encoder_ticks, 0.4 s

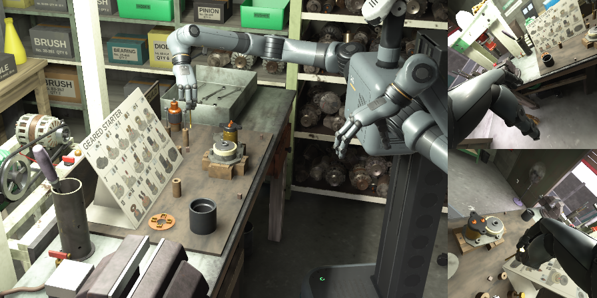R joints 74 52 -46 65 114 -92 -65, 648 -188 1018, 1 3 -100, -12 99 3, 6, tips 17 36 123, 24 57 125, 6 59 124, -13 41 58. L joints -40 65 100 139 114 -107 23, 249 423 1176, 0 1 -100, -100 0 0, 96, tips 17 13 122, 29 -106 123, 6 -107 125, -18 -107 121. Torso joints 590. Base. Camera 677 1584 1848, -7 -87 -49, -100 8 -1
2891,2634,1530,2793,3349,999,1311,6,17,36,123,24,57,125,6,59,124,-13,41,58,1598,2793,3191,3633,3342,834,2310,96,17,13,122,29,-106,123,6,-107,125,-18,-107,121,590,0,0,2048

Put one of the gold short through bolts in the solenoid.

2834,2767,1582,3086,3480,964,1349,0,19,51,118,23,50,122,6,52,121,-13,42,57,1598,2794,3193,3632,3342,833,2310,96,17,13,122,29,-106,123,6,-107,125,-18,-107,121,589,0,0,2048
